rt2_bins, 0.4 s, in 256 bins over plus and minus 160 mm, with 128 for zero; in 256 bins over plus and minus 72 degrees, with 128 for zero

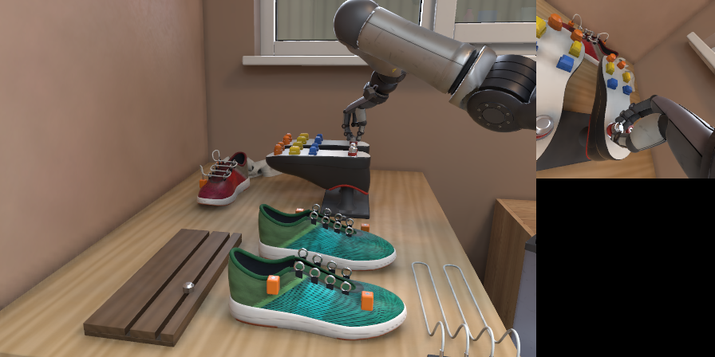R -112 -588 173, 0 0 -100, -5 -100 0, 11, tips 12 26 104, 20 50 106, 5 49 105, -9 34 54. Base. Camera 855 112 382, -66 -70 -27, -73 68 0

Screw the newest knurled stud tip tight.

0 128 128 128 128 128 60 255 129 131 128 128 126 128 128 126 127 128 128 126 128 128 128
